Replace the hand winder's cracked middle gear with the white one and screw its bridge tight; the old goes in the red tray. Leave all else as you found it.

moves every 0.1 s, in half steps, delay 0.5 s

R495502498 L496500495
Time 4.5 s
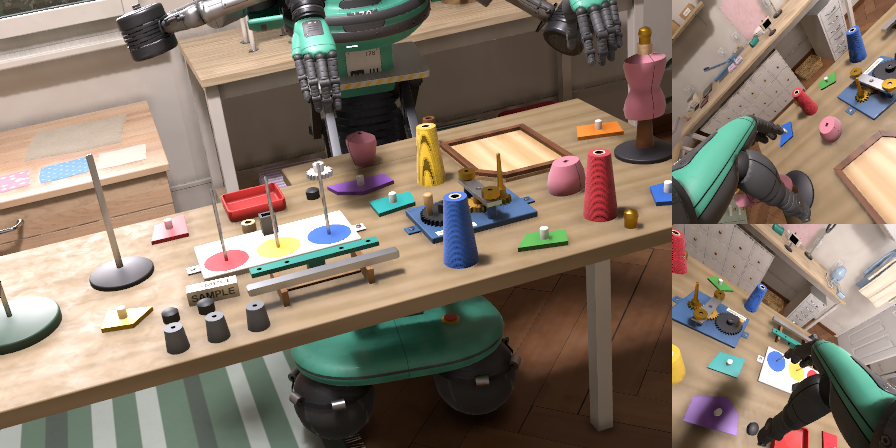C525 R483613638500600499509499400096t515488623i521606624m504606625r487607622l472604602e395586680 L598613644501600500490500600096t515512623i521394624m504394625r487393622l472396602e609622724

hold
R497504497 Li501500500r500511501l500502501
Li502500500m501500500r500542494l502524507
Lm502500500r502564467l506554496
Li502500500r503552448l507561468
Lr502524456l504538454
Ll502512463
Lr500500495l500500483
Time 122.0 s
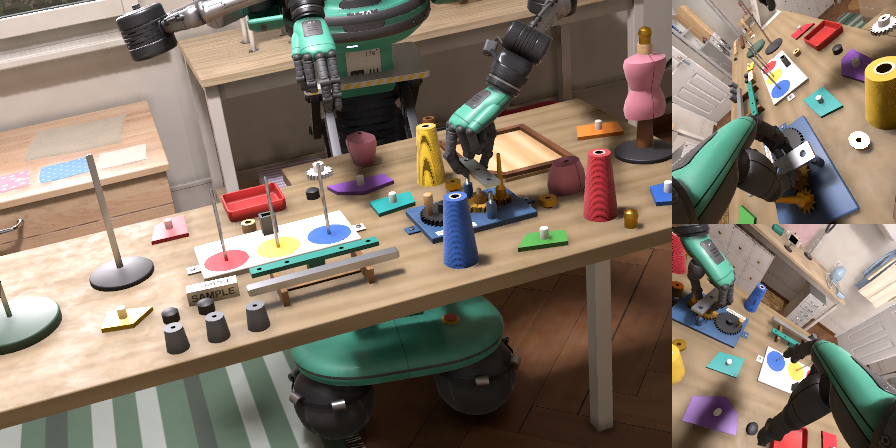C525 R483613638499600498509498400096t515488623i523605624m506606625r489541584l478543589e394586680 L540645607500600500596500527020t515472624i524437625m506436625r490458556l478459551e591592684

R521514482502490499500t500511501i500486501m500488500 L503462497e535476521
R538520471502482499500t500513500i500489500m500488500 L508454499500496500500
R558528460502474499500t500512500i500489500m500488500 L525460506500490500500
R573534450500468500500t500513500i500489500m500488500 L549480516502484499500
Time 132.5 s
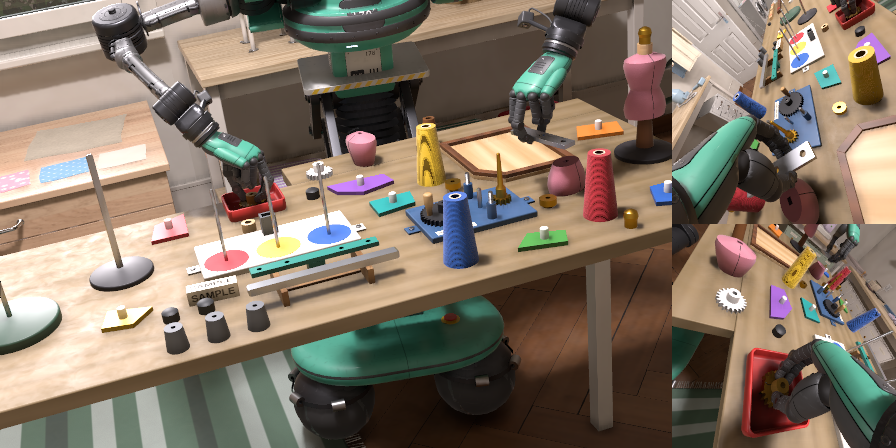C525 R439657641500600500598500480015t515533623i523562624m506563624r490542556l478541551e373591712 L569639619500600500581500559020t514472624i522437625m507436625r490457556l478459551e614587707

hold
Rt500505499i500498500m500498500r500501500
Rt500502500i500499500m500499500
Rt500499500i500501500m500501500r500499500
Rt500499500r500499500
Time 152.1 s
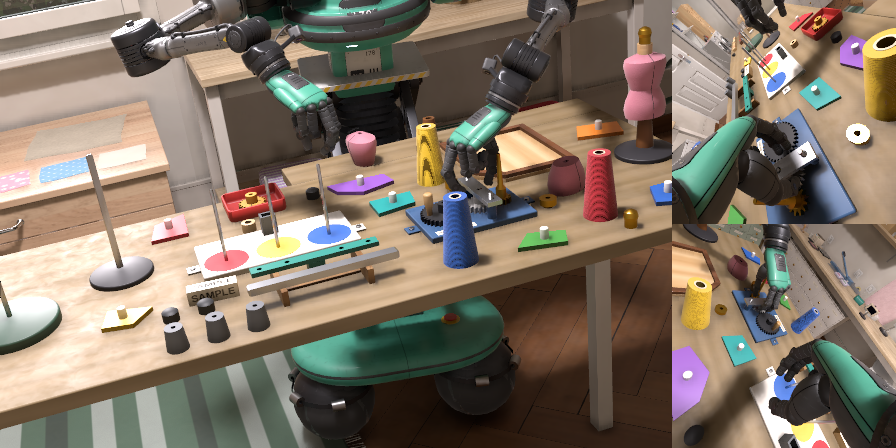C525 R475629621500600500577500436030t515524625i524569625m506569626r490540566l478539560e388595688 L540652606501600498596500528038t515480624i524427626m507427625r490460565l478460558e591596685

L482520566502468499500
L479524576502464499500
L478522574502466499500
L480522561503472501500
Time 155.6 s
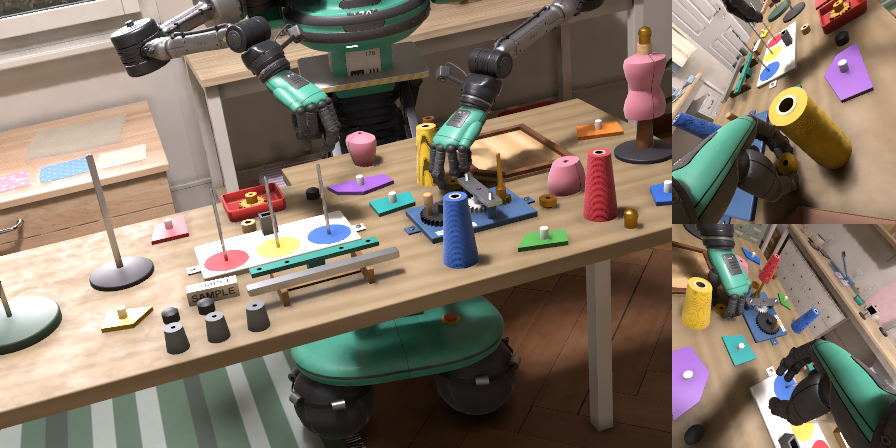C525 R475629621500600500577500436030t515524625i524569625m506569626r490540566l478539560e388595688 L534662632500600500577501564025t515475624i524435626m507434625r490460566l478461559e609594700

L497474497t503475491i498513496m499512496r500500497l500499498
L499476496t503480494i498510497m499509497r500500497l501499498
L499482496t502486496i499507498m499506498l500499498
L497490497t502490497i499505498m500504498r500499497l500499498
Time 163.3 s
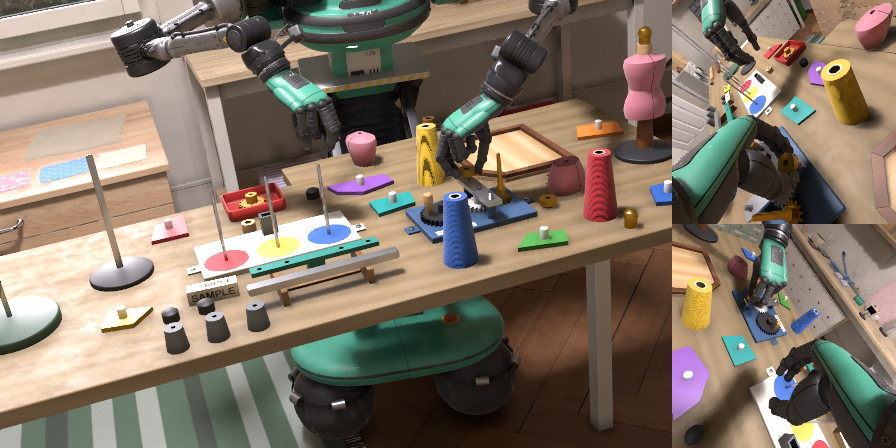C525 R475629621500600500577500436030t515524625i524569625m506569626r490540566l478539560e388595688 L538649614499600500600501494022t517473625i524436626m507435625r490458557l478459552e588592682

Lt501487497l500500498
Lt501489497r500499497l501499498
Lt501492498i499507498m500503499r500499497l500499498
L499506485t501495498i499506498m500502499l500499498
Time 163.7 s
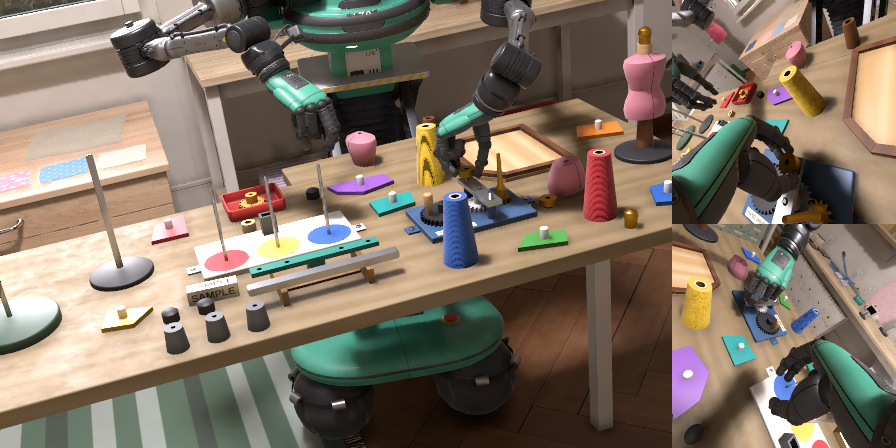C525 R474629621500600500577500436030t515524625i524569625m506569626r490540566l478539560e388595688 L538649613498600500583502445023t515474624i524436626m507436625r490459561l479460556e566592674

Lt501496499i499505499m500501500r500500499l500500499
Lr500501501l500501501
Lt500493499i499507499r500501502
Lt501489497i499509497m500504498r500500501
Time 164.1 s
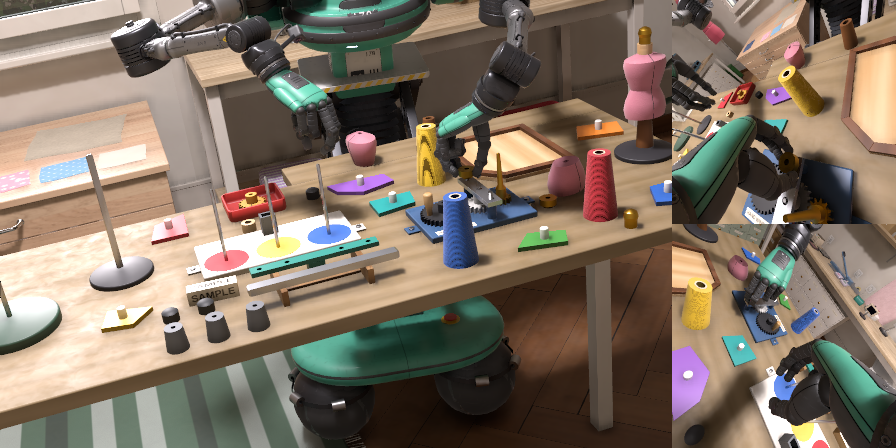C525 R475629621500600500577500436030t515524625i524569625m506569626r490540566l478539560e388595688 L538649613499600500583501445021t515472624i524435626m506436625r490458559l479460554e566591674

Lt501491498i499507498l500499500
L500504487500494500500t500498500i500502500m500501500r500500499l500500499
L500504489500480500500t500501500i500499500m500499500
L500504494502446499500t500502500i500498500m500498500e630500542
L501502496502412499500t500503500i499498500m500497500
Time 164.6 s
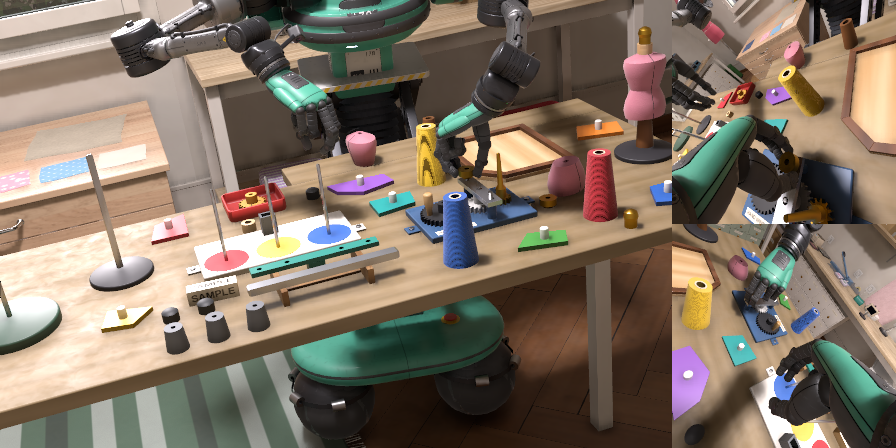C525 R475629621500600500577500436030t515524625i524569625m506569626r490540566l478539560e388595688 L538649613499600500583501444022t515473624i524435626m506436625r490459559l478460553e565591674

L502502499502392499500t500503500i499498500m500497500
L500502500503386501500t500504500i499496500m500496500e640488585
L496502499501396502500t500501500
L495504498501410502500r500500501l500500501
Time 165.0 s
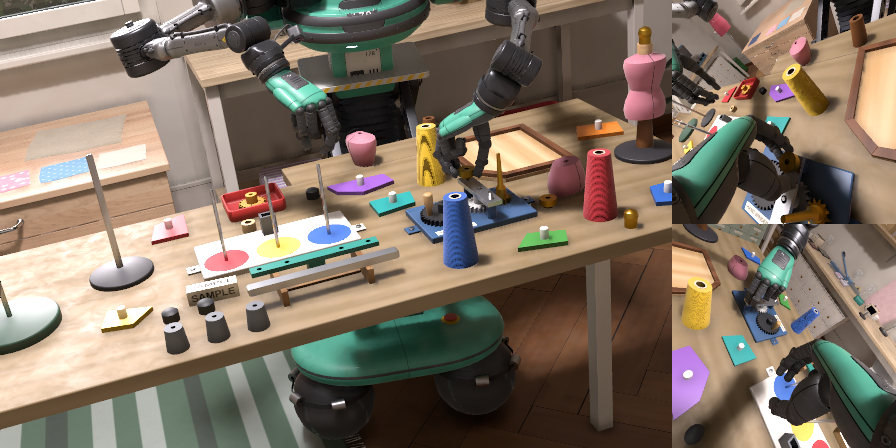C525 R474629621500600500577500436030t515524625i524569625m506569626r490540566l478539560e388595688 L538649613499600499589500454024t515474624i524434626m506435625r490459558l478460553e569592675

L495504498501418502500i500499499m500499500r500501504
L497504499501422502500l501502503
L497504499500424500500i500500499l502502503
L497504497500424500500r500500502l501502503
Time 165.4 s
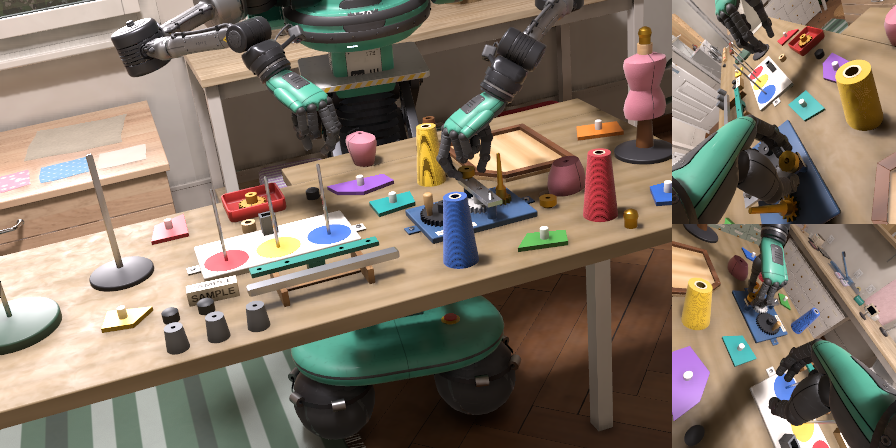C525 R475629621500600500577500436030t515524625i524569625m506569626r490540566l478539560e388595688 L539649613501600501595499530032t515477624i523430626m506431625r490459558l478460553e594591686

L496504495502418499500r500500502l500500502
L496504495502410499500r500500502l500500502
L498504494502402499500i500501500r500500502
L500504494502392499500r500500502l501500502e473504478
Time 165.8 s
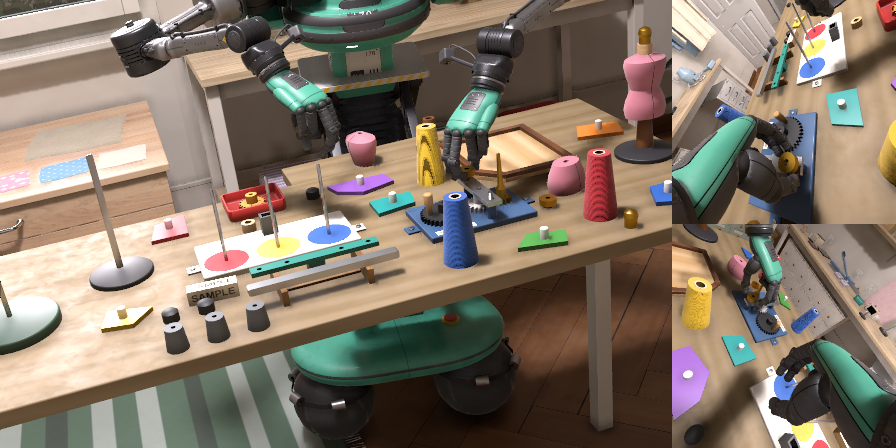C525 R475629621500600500577500436030t515524625i524569625m506569626r490540566l478539560e388595688 L539649613500600500562500579033t515477624i523428625m506430625r490460561l478461555e603585692

L500504494501386497500r500500502
L497502492501384497500l500499501
L497504492504382499500l500499501e434514466
L498506494504382499500e430512470
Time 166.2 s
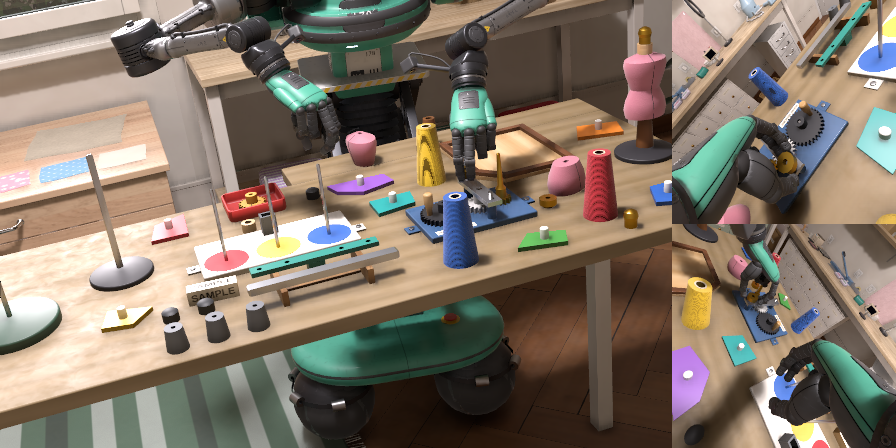C525 R475629621500600500577500436030t515524625i524569625m506569626r490540566l478539560e388595688 L538649614499600500504500600033t515477624i523429625m506430625r490460564l479462557e601584690

L496504495503404497500
L497506497503450497500
hold
L499504496502498499500
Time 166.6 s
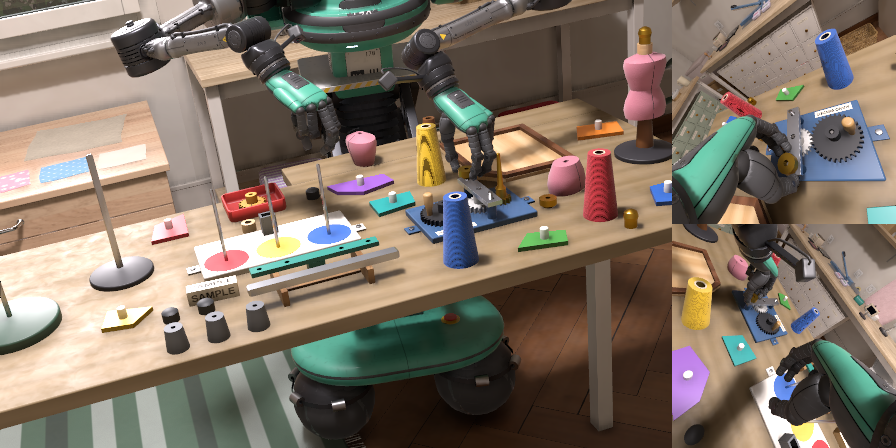C525 R475629621500600500577500436030t515524625i524569625m506569626r490540566l478539560e388595688 L538649613498600499429499570032t515477624i523430625m506430625r490460566l479461559e587587681

hold
hold
hold
hold
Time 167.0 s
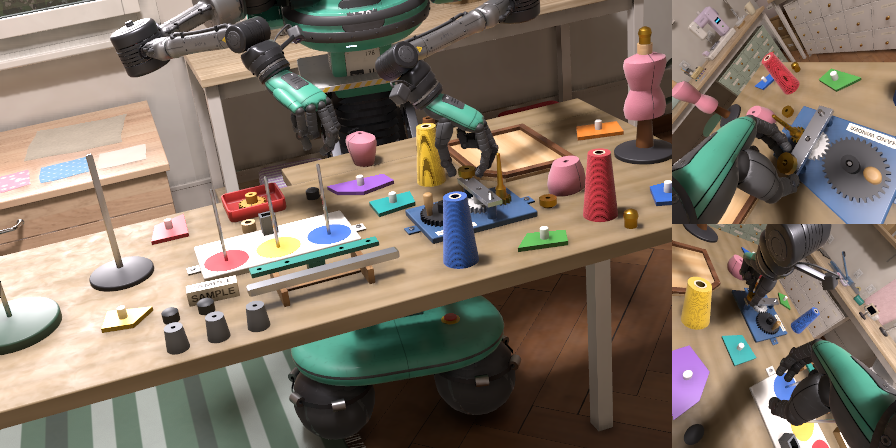C525 R474629621500600500577500436030t515524625i524569625m506569626r490540566l478539560e388595688 L538649613500600500403500523032t515477624i523430625m506430625r490460566l479461560e570590675

L496506495
hold
hold
hold
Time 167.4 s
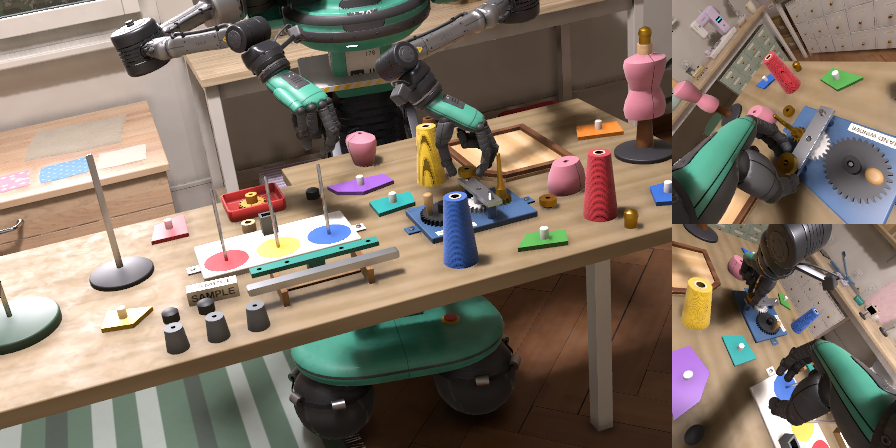C525 R475629621500600500577500436030t515524625i524569625m506569626r490540566l478539560e388595688 L538649613500600500403500522032t515477624i523430625m506430625r490460566l479461560e570590675

Lt500495500i500504500m500505500
L498504494500502500500
L498504494500504500500t500495500i500504500
L496504495500504500500t500498500i501500500m500501500
L496504495500506500500t501488497i500505499m500506498r500500498l500500498
L498504494500516500500t502477492i499511497m500511495r500500497
L498504494500554500500t503472489i498514496m500515494l501500497
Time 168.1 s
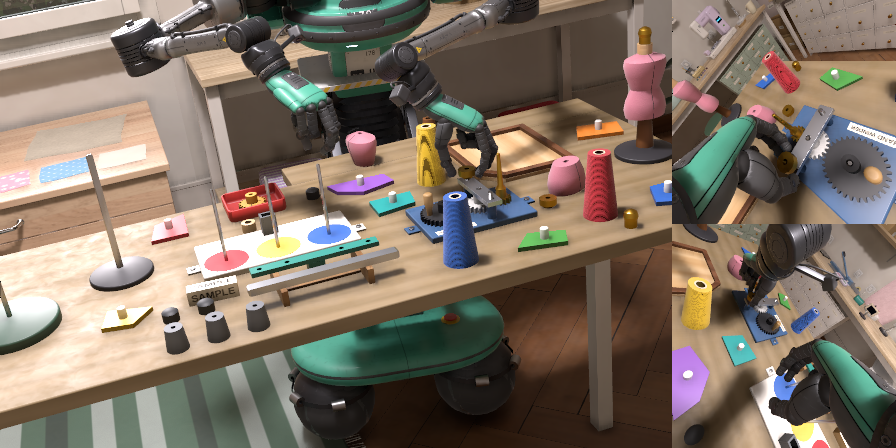C525 R475629621500600500577500436030t515524625i524569625m506569626r490540566l478539560e388595688 L538649613500600500403500522030t515476624i523430625m506430625r490460566l479461560e570590675

L498504494500592500500t502473489r500500497e615476541
L501502496498612501500t502472489i498513496m499516494r500500497l501499497
L499502496498616501500e627476567
L499502496500616500500t502475491i498511497m499514495r500500497l500500498
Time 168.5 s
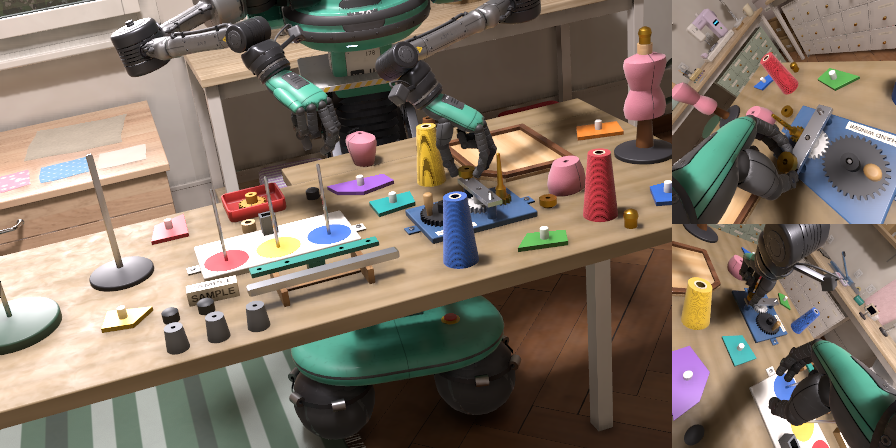C525 R475629621500600500577500436030t515524625i524569625m506569626r490540566l478539560e388595688 L538649613500600500403500526023t515472624i524433625m506433625r490460566l479461559e571590675

L499502496500614500500t501478492i499509497m500511496l500500498
L499502496499606503500t500481494i499507498m500509497r499500497l500500498e582484566
L498502494499594503500t499485495i499506498m500508497l500499498e562476554
L498502494499586503500t499488497i499505499m500506498r500499498l500499498
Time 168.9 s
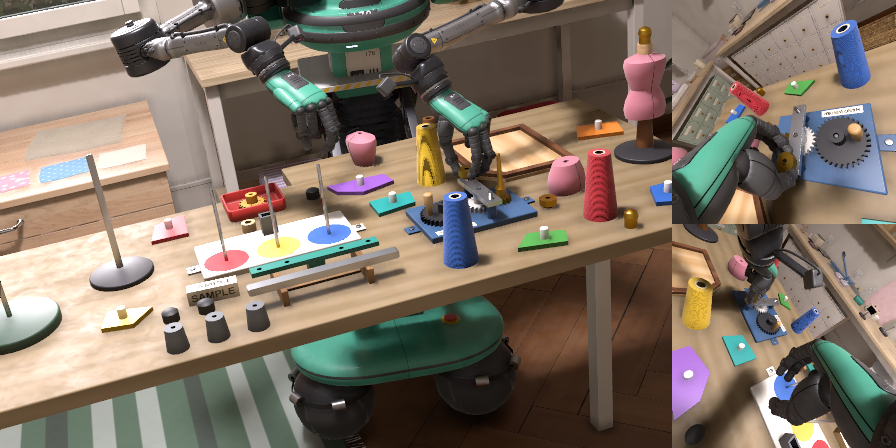C525 R475629621500600500577500436030t515524625i524569625m506569626r490540566l478539560e388595688 L538649614500600500433500575020t516470624i524436625m506434625r491460562l479461556e585587680

L498502494499580503500t499489497i500504499
L498502494499576503500t499488497r500499499l500499499
L498502494498576501500r499499499
L497502492498580501500e503540509
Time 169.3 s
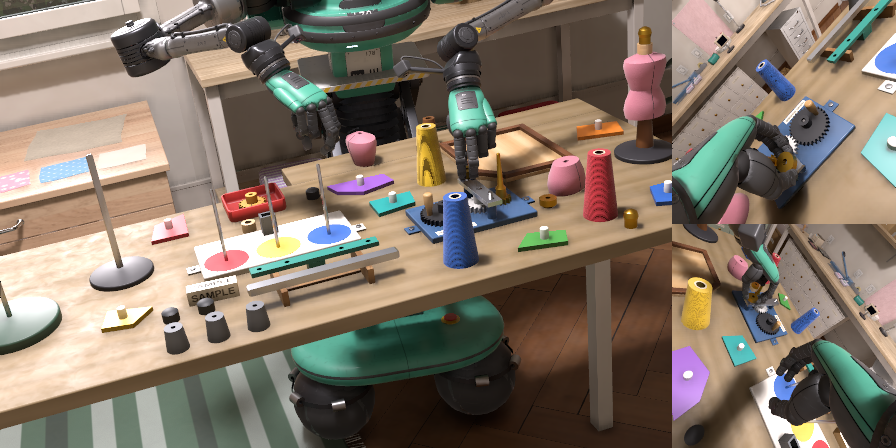C525 R475629621500600500577500436030t515524625i524569625m506569626r490540566l478539560e388595688 L538649614500600501510499600020t516470624i524435625m506435625r490460559l479460553e600584690

L497500492498582501500e490558502
L499502492498590501500i499503499r500498499e472552487
L499504492498602501500e449526465
L497504491500608500500t498488497
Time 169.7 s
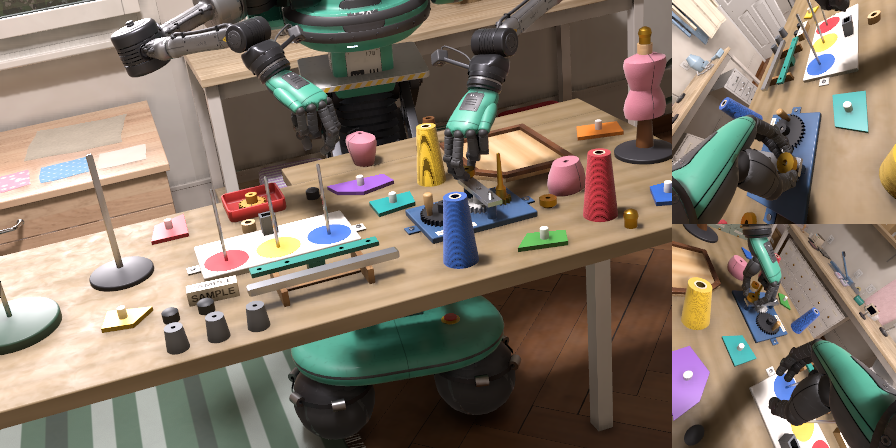C525 R475629621500600500577500436030t515524625i524569625m506569626r490540566l478539560e388595688 L538649614500600501564500576021t515472624i524436625m505435625r490459557l479459551e603584692

L495504487500604500500
L496506484500594500500t496487496i499505499
L495504485499560498500
Lt495487496i499507498m500507497
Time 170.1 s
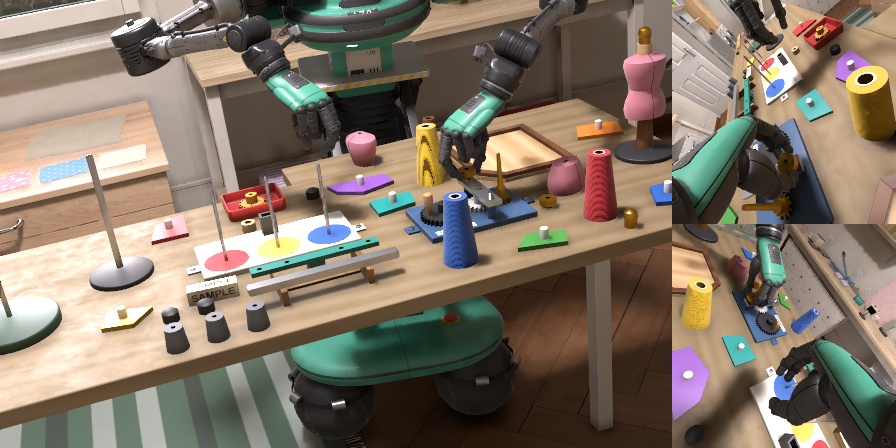C525 R475629621500600500577500436030t515524625i524569625m506569626r490540566l478539560e388595688 L539649614500600500597500526021t516472624i524436625m506435625r490458556l478458551e596594688

Lt495486495
hold
Lt496488497i499505499m500506498
L495504487502496499500t499496499i500502499m500503499
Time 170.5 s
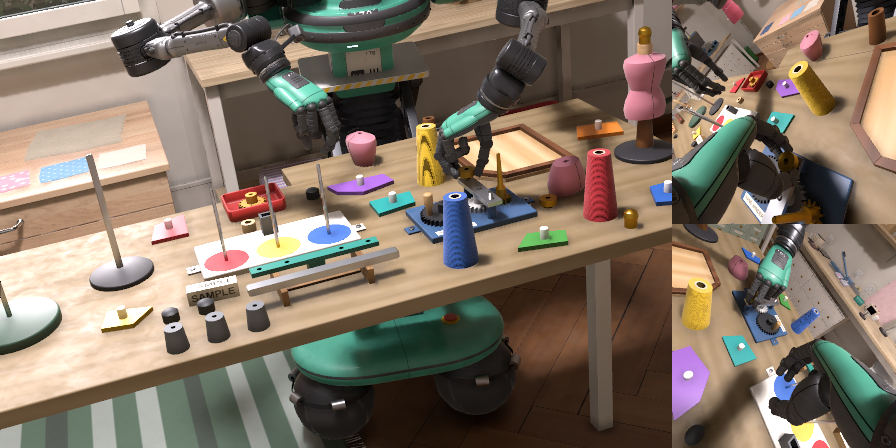C525 R475629621500600500577500436030t515524625i524569625m506569626r490540566l478539560e388595688 L539649613498600500588501453021t518471624i524434625m506434625r490457556l478458551e570593675

L495504487502486499500t500501500i500499500m500499500e566498516
L497504491502454499500t500501500
L499504496502420499500t499501500i499498500m500498500
L500502500502400499500t499501500i499498500m500497500
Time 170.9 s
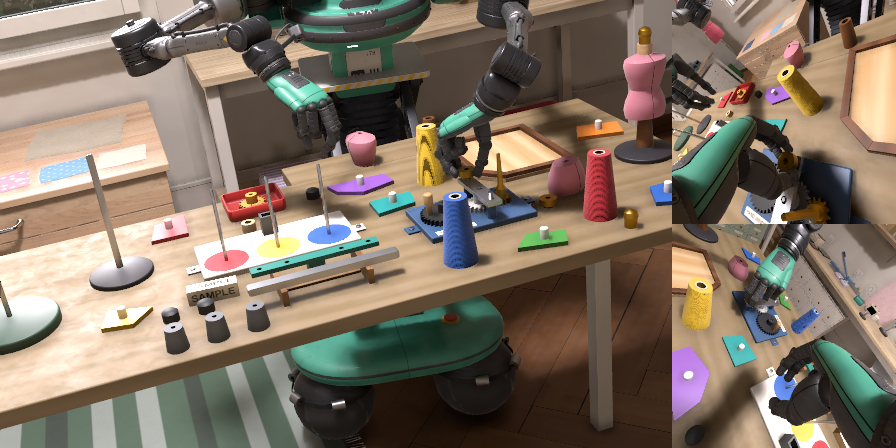C525 R475629621500600500577500436030t515524625i524569625m506569626r490540566l478539560e388595688 L539649613499600499583501445021t517471624i524435625m506434625r490457556l478458551e565592674

L500502500502390499500t500503500i500497500m500496500e644494586
L496502501502392499500t501503500i500498500
L494504502503404501500
L496504499501414502500t499501500r500502504l500502502
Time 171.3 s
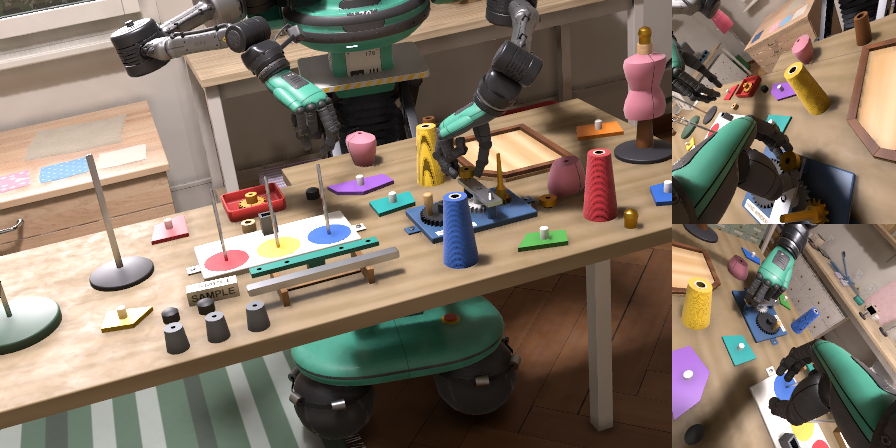C525 R474629621500600500577500436030t515524625i524569625m506569626r490540566l478539560e388595688 L538649613499600500594500466025t518473624i524432625m506434625r490457556l478458551e580594679

L499504496500420500500r500501503l501503503
L497504497503422501500t498501500r500502507l501502505
L497504497503422501500i500499500r500500504
L499506496502414499500r500500504
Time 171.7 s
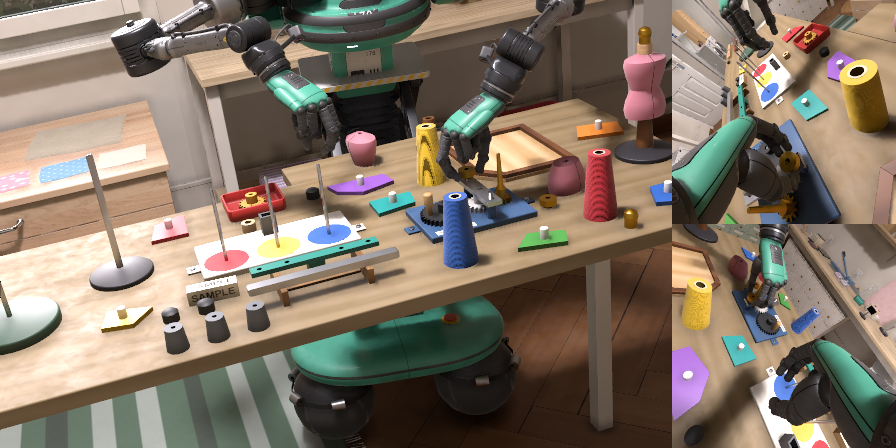C525 R475629621500600500577500436030t515524625i524569625m506569626r490540566l478539560e388595688 L539649613500600500594500534031t517476624i524430625m506430625r490457556l478458551e597592688

L498504494502408499500t499500500r500500502l500500502
L496504495500400500500r500500502
L497504492501390497500r500500502l500500502e470506477
L497504492501384497500e451506465
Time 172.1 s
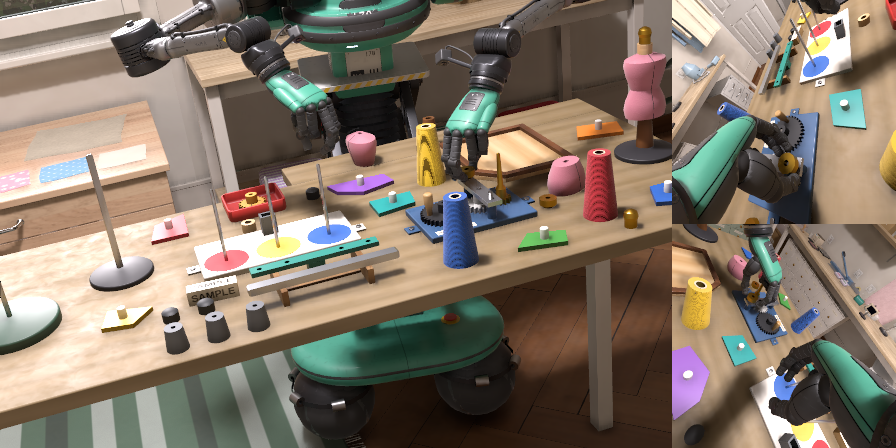C525 R475629621500600500577500436030t515524625i524569625m506569626r490540566l478539560e388595688 L538649613500600500558500581032t516477624i524430625m506429625r490458560l479461554e603588693

L497502492501382497500r500501501l500500502e442510464
L498506494504382499500r500501501e434516466
L498504494504382499500
L497504497504406499500
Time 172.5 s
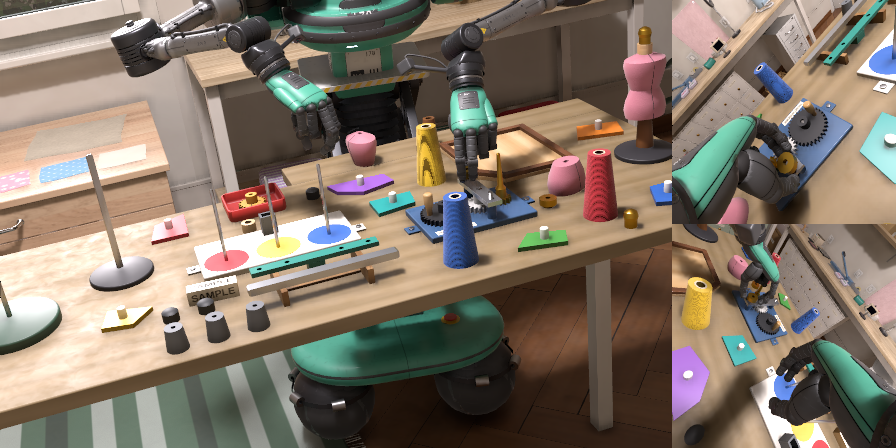C525 R475629621500600500577500436030t515524625i524569625m506569626r490540566l478539560e388595688 L538649614498600500495500600033t515477624i524429625m506429625r490459564l479461557e599589690

L497506497504450499500
hold
hold
hold
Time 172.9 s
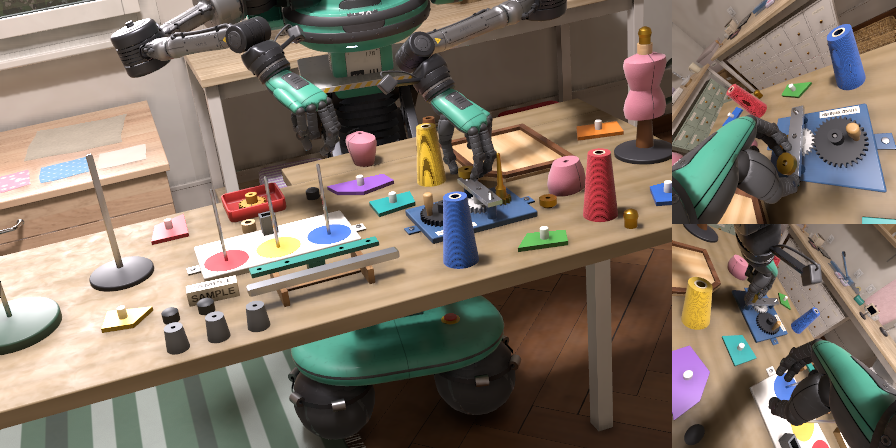C525 R475629621500600500577500436030t515524625i524569625m506569626r490540566l478539560e388595688 L538649613498600499421499562033t515477624i524429625m506429625r490459565l478461560e582592679

Lt500495500i500504500m500505500
L496504495502502499500
L497504497500504500500t500495500i500504500m500505500
L497504497500506500500t500499500m500501500
